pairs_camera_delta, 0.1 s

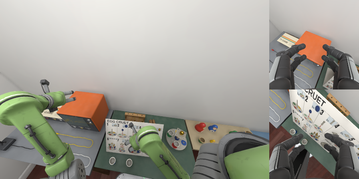R 1 305 543, -21 49 85, 79 -42 44, 58, tips 18 -37 147, 18 37 147, -18 37 147, -18 -37 147. L -386 42 500, -23 -4 97, 95 -21 22, 46, tips 18 31 146, 18 -32 146, -18 -31 147, -18 31 146. Base. Camera 1679, 1 -72 -69

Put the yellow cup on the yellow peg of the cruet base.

R: position x=+9 y=+3 z=-6 rotation rx=+0.3 ry=-0.3 rz=+0.4 grip=-1 thumb thumb_x=+0 thumb_y=+0 thumb_z=+0 index index_x=+0 index_y=+0 index_z=+0 middle middle_x=+0 middle_y=+0 middle_z=+0 ring ring_x=+0 ring_y=+0 ring_z=+0 | L: position x=+11 y=+0 z=-10 rotation rx=+0.3 ry=-0.3 rz=+0.3 grip=-1 index index_x=+0 index_y=+0 index_z=+0 middle middle_x=+0 middle_y=+0 middle_z=+0 ring ring_x=+0 ring_y=+0 ring_z=+0 | base forward=-2 left=-1 turn_left=+0.0
